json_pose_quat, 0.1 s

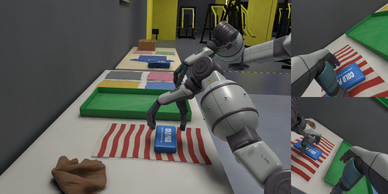R 562 -226 172, 0 0 -100, 100 1 0, 116, tips 21 -10 153, 30 126 155, 6 127 154. L 671 -19 68, 4 0 -100, -100 2 -4, 90, tips 21 -2 154, 30 -112 154, 5 -113 155. Base. Camera 701 849 465, 6 -95 -32, -100 -7 2
{"right": {"position": [0.562, -0.226, 0.172], "rotation": [0.001, 0.704, 0.710, 0.001], "gripper": 0.116, "thumb": [0.021, -0.010, 0.153], "index": [0.030, 0.126, 0.155], "middle": [0.006, 0.127, 0.154]}, "left": {"position": [0.671, -0.019, 0.068], "rotation": [0.015, -0.701, 0.713, -0.014], "gripper": 0.090, "thumb": [0.021, -0.002, 0.154], "index": [0.030, -0.112, 0.154], "middle": [0.005, -0.113, 0.155]}, "base": [0.000, 0.000, 0.000]}

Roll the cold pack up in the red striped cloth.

{"right": {"position": [0.561, -0.218, 0.165], "gripper": 0.098, "thumb": [0.021, 0.001, 0.153], "index": [0.030, 0.116, 0.155], "middle": [0.006, 0.116, 0.154]}, "left": {"position": [0.661, -0.008, 0.071], "rotation": [0.011, -0.701, 0.713, -0.012], "gripper": 0.072, "thumb": [0.021, -0.012, 0.154], "index": [0.030, -0.101, 0.154], "middle": [0.005, -0.102, 0.155]}}
